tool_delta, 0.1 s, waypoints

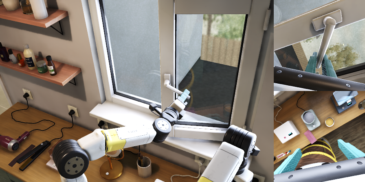R 244 896 566, 0 100 0, 67 0 -74, 110. L 152 809 1015, 48 4 87, 48 -84 -23, 17. Camera 2219, -5 61 79, 100 8 0

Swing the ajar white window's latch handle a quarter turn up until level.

R500500500500500500500 L500510502497501490484
